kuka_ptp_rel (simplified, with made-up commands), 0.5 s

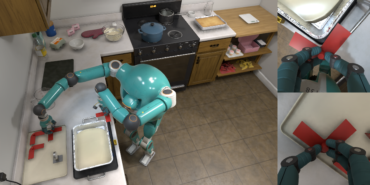R joints 94 53 -77 49 96 -87 7, 624 -335 946, 1 0 -100, 99 16 1, 8, tips 0 -13 145, 12 12 146, -12 12 146. L joints 111 22 -65 103 -81 99 12, 317 -90 1046, 4 3 -100, -5 -100 -3, 3, tips 0 9 145, 12 -13 146, -12 -10 146. Torso joints 468. Base. Camera 813 607 2187, -52 -41 -75, -63 78 0

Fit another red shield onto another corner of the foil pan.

R: PTP_REL {A1 3.47, A2 0.99, A3 1.29, A4 -0.27, A5 0.05, A6 -4.48, A7 -0.12}
R: GRIP(0.0)
R: SET_thumb({thumb_x 0.0, thumb_y 10.0, thumb_z -5.0})
R: SET_index({index_x 0.0, index_y -6.4, index_z -2.9})
R: SET_middle({middle_x 0.0, middle_y -6.4, middle_z -3.1})
L: PTP_REL {A1 0.38, A2 -1.28, A3 0.10, A4 -0.33, A5 0.01, A6 -0.08, A7 -1.56}
L: GRIP(0.0)
L: SET_index({index_x 0.0, index_y 1.1, index_z -1.0})
